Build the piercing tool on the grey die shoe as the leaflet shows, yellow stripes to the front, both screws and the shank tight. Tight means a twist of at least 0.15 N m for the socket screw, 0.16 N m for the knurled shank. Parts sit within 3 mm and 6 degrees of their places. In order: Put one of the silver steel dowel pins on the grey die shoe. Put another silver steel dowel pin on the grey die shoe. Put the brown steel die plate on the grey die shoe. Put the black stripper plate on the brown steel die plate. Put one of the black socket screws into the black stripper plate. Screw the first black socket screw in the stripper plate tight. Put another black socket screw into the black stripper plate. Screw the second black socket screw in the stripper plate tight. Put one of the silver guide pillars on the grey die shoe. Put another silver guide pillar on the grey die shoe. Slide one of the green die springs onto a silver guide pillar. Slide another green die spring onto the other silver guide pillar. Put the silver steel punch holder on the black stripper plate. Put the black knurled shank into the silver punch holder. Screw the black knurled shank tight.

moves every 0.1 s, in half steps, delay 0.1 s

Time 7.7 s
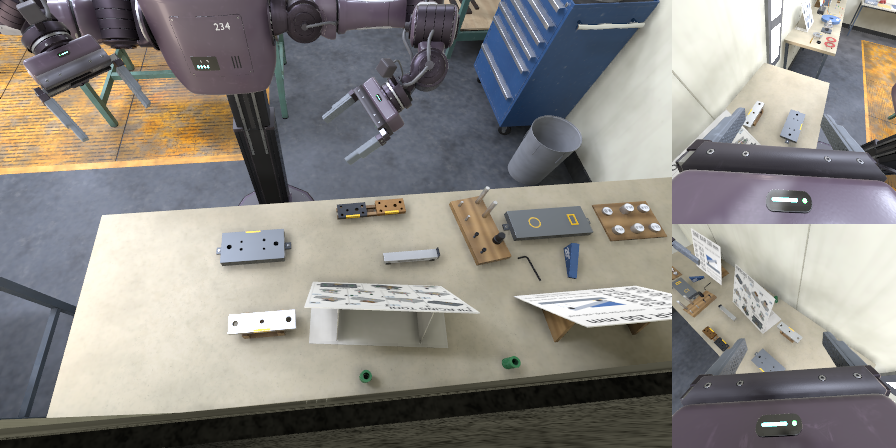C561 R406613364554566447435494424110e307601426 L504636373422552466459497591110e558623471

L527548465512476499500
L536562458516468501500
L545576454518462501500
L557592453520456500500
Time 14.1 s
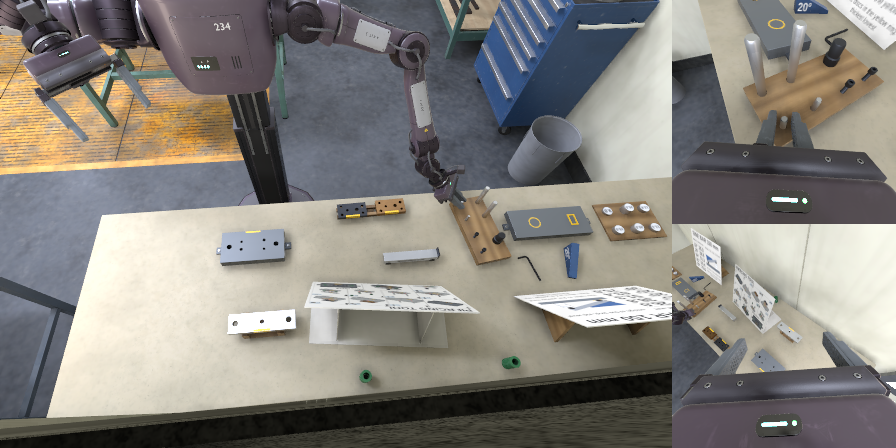C561 R406613364554566447435494424110e307601425 L621759413572563471462500407011e554648470

hold
hold
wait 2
L498486501
L498474501
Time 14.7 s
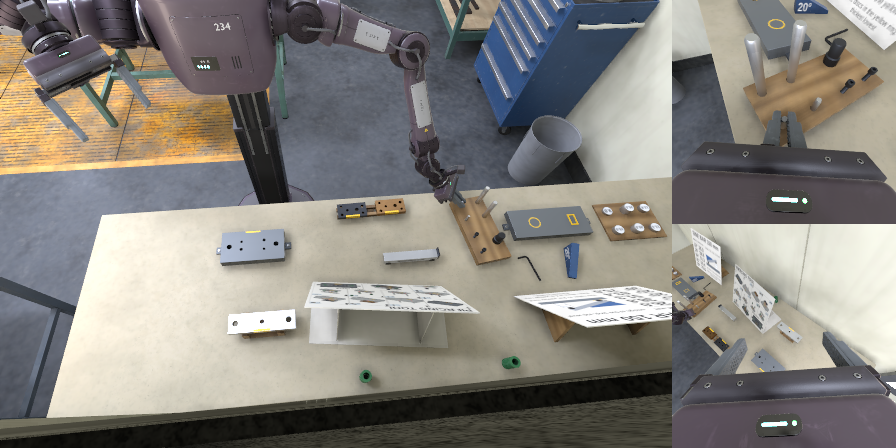C561 R406613364554566447435494424110e307601425 L621758413572563471462500407009e554647471

L497466502
L491466502
L472466496501504502500
L450468490502506503500
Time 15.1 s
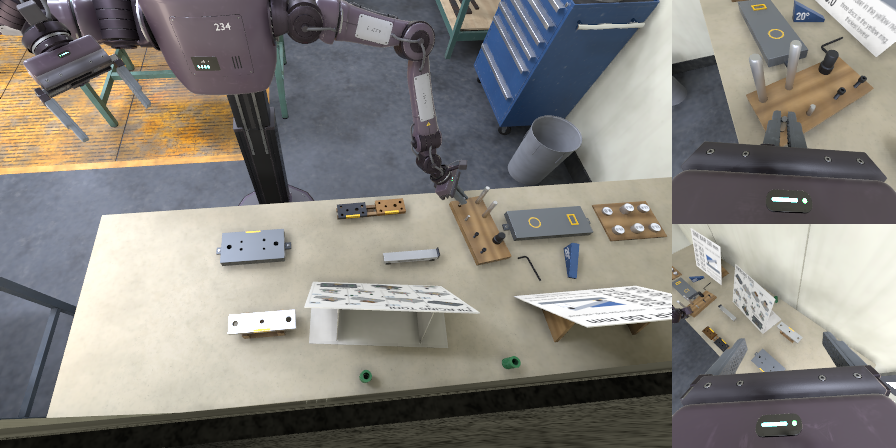C561 R406613364554566447435494424110e307601425 L618751412571564470461500408009e556639472

L425474483506512505500
L406478477510520507500
L395482476512526509500
L391486474513530510500
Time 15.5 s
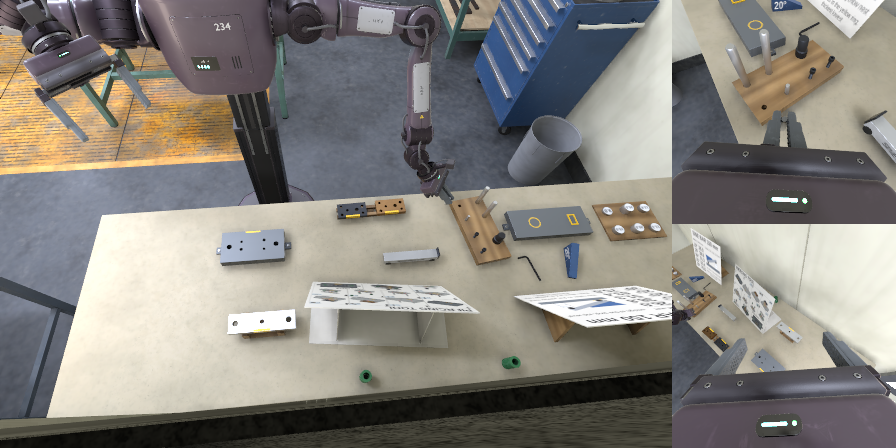C561 R406613364554566447435494425110e307601425 L599746407563569465449504414009e557630473

L391490474513532510500
L391490474513534510500
L388492473512536509500
L388492473510536510500
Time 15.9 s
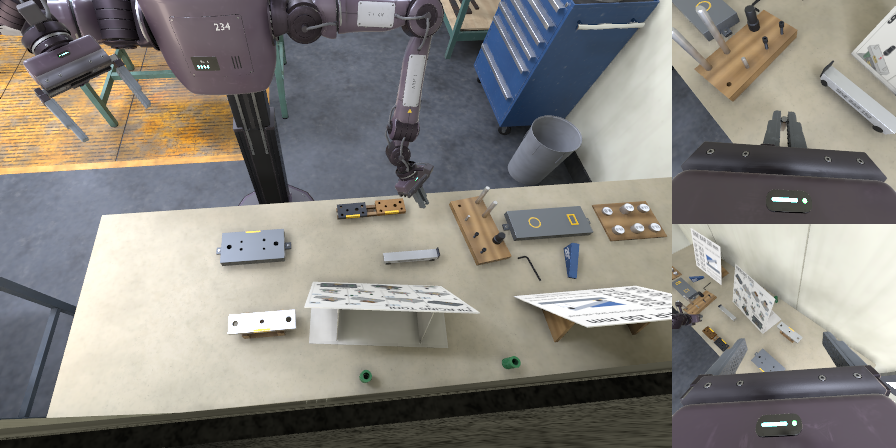C561 R406613364554566447435494424110e307601425 L575744401548577458428507431009e558626473

L387494475508536511500
L389494475507538510500
L389494475506538508500
L388496476506538508500
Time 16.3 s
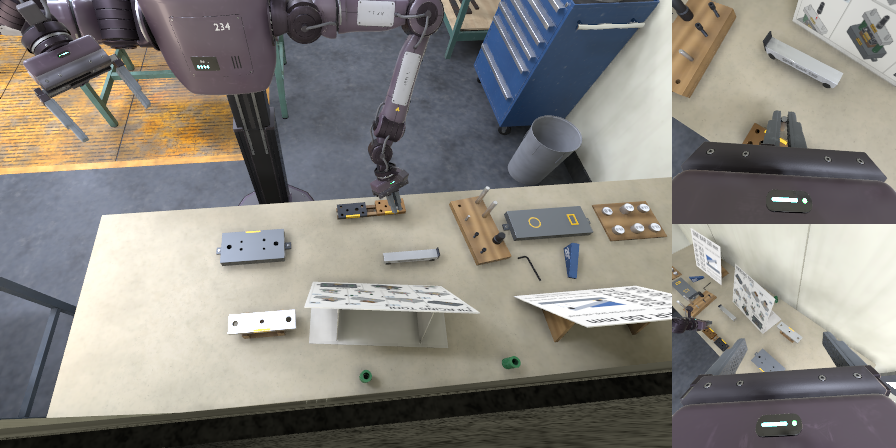C561 R406613364554566447435494424110e307601425 L550743395529583452411505454009e558627472

L388496476503538508500
L388494473502538509500
L389496475500538507500
L389496478500538507500
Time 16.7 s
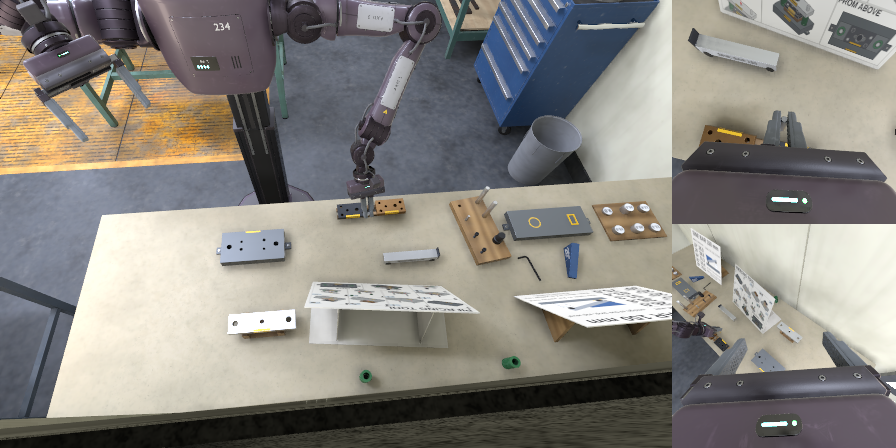C561 R406613364554566447435494424110e307601425 L523743389508585448401500485009e557633471

L388496476498538507500
L388496476498538507500
L386496477495538506500
L388496476493538508500
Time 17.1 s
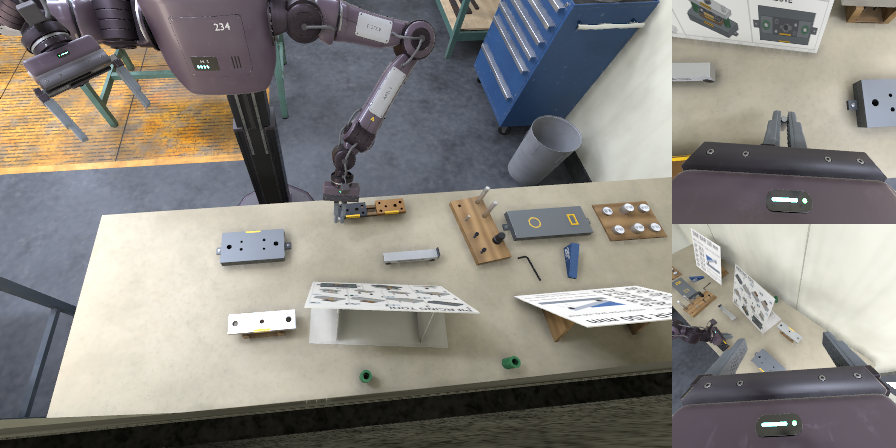C561 R406613364554566447435494425110e307601425 L501742383491584446401496511009e555645469

L389498478493538508500
L389498478490538507500e477556469
L389498478489538506500
L390498479488536507500
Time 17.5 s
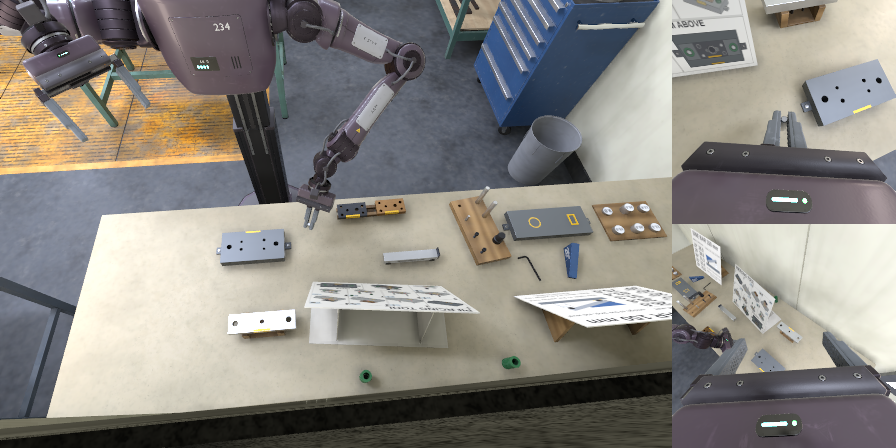C561 R406613364554566447435494425110e307601425 L473742377468579447410493543009e550657463

L390500479488536507500
L389500478485534506500
L390502479485534506500
L393504480485532506500
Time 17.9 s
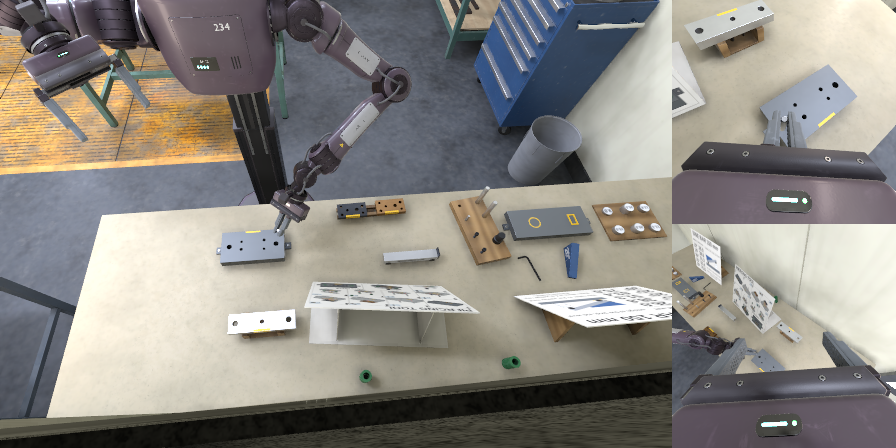C561 R405613364554565447435494425110e307601425 L452743373453572449423495563009e541670455

L393506480485530506500
L399508481485526506500
L412512483489518506500
L432518488492510503500
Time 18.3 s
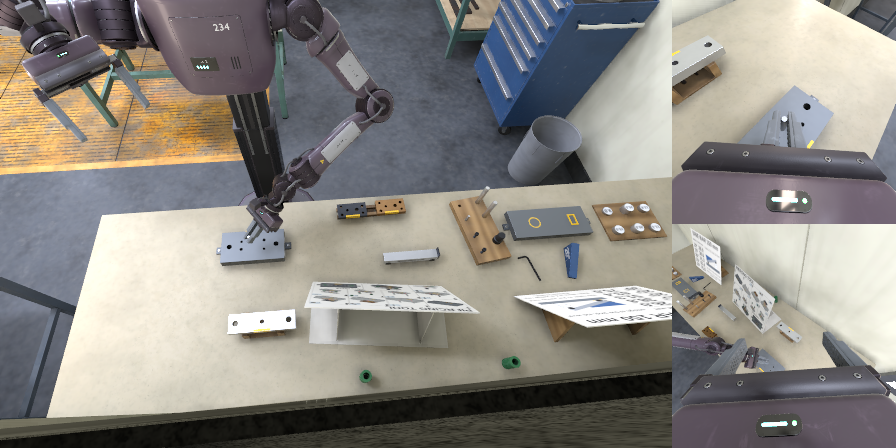C561 R405613364554565447435494425110e307601425 L430745368440564452436499577009e529679446

L458522494
L482522499
L496516501
L501512502
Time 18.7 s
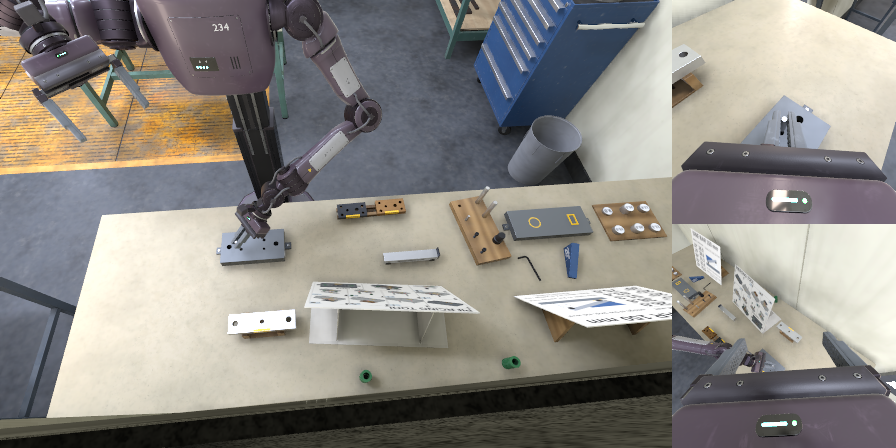C561 R405613364554565447435494424110e307601425 L423750366439563452438500578009e524682444

hold
hold
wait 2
L502500503
L505500504
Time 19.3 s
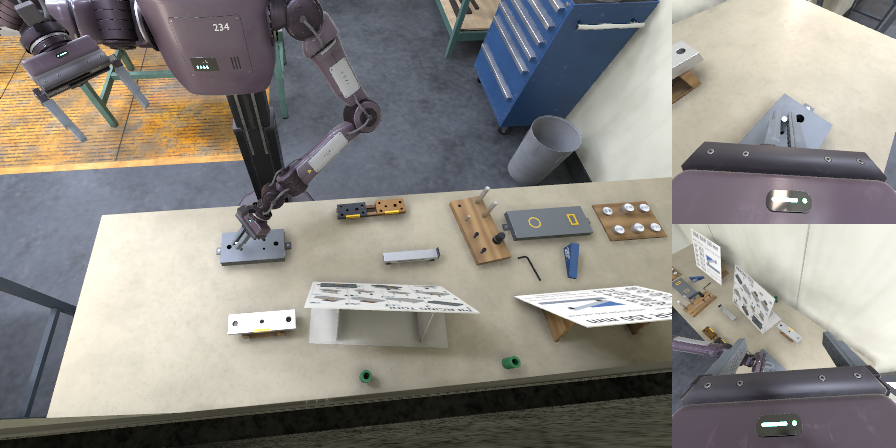C561 R405613364554565447435494424110e307601425 L423751366439563452438500578009e524683444

hold
hold
hold
L501500502500502500500
hold
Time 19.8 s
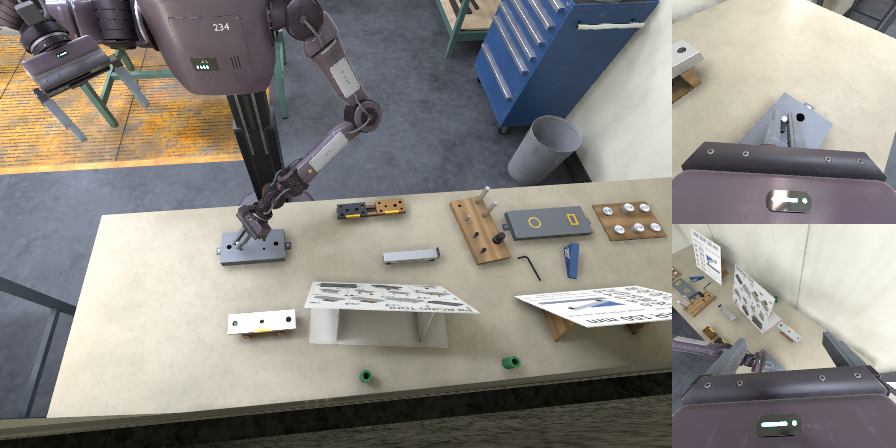C561 R405613364554565447435494424110e307601425 L424751367439563452438500578009e524682444

L501498502
hold
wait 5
L501502502498500501500
L501506502
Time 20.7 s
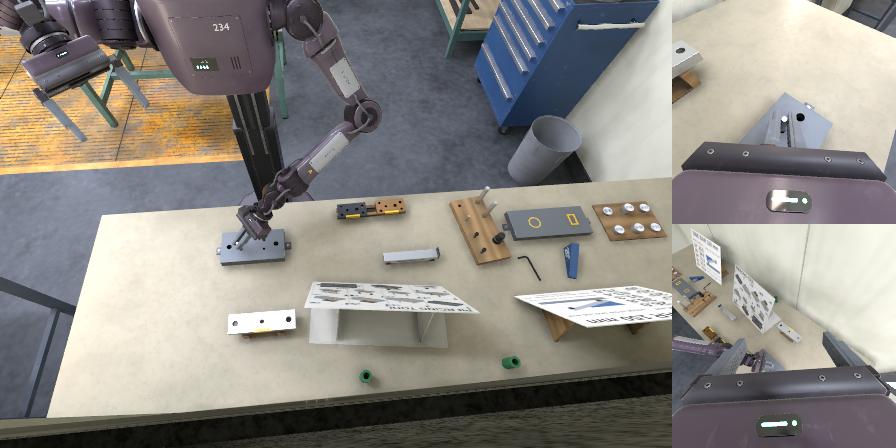C561 R405613364554565447435494424110e307601425 L424751366439563452438500579009e524682444

L502508503
L500508503
L500510503
L501510502
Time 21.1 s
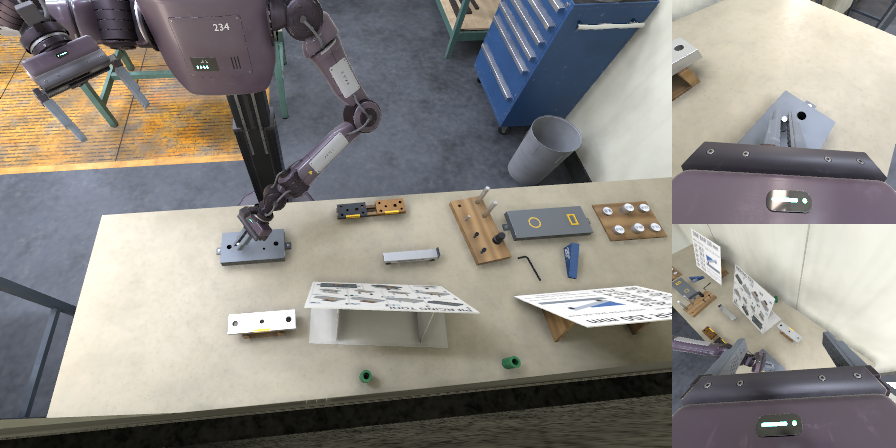C561 R405613364554565447435494424110e307601425 L424753366439563452438500579009e523683444

L501514502
L500514500
L501508502
L501508502
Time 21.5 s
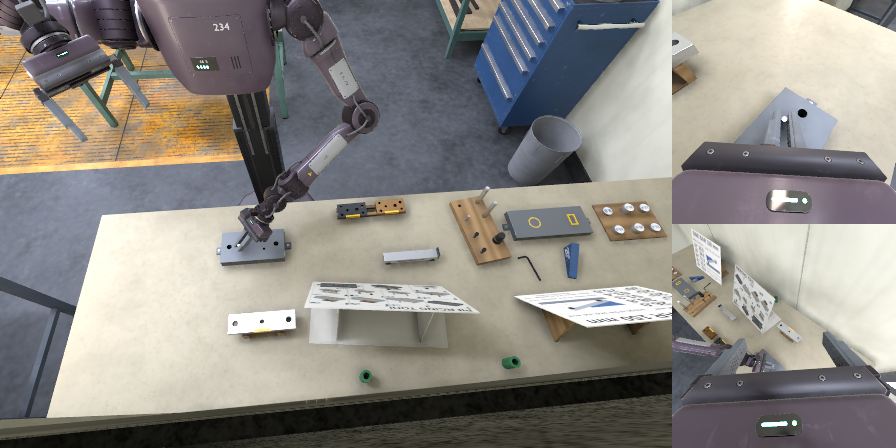C561 R405613363554565448435494424110e307601425 L424756366439563452438500579009e522684444

L501508502
hold
hold
hold
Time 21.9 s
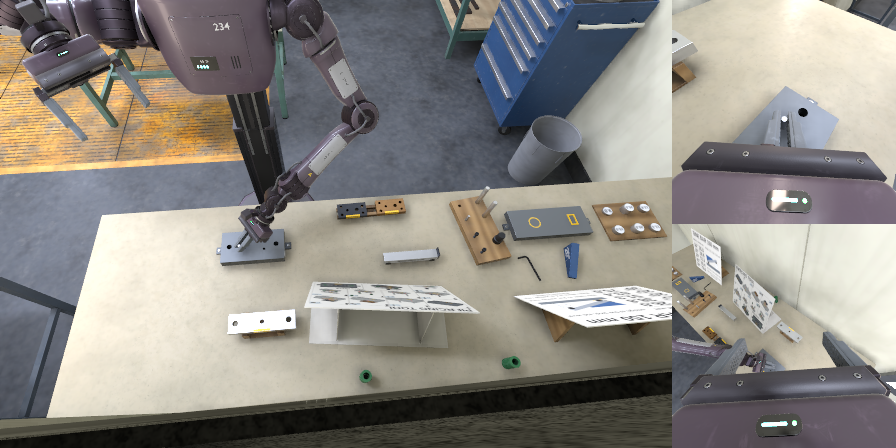C561 R405613364554565447435494424110e307601425 L424756366438562452438500579009e522684444

L501504502500500500513
L501502502
L501500502
hold
